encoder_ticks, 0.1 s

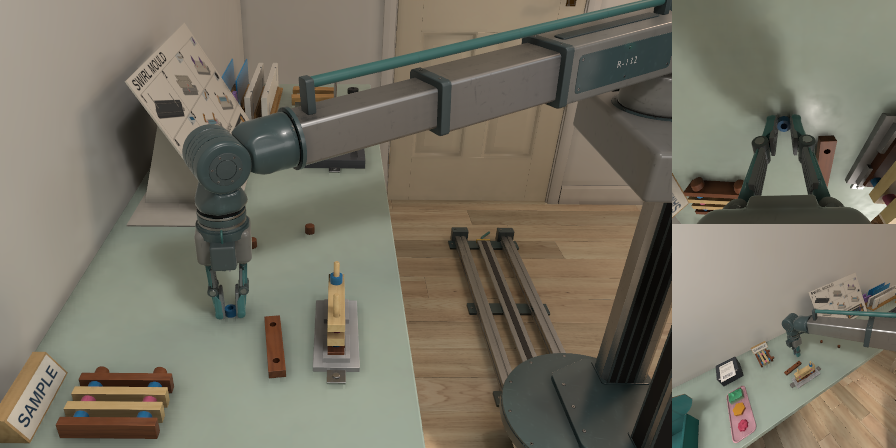R joints -28 86 197 191 0 -85 -69, 796 399 16, 0 0 -100, -99 -13 0, 16. Torso joints 680. Camera 649 1088 554, 0 -86 -50, -100 0 1
1728,3021,197,191,2046,1077,1261,16,680

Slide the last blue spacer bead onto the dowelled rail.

1728,3021,197,191,2046,1077,1261,0,680
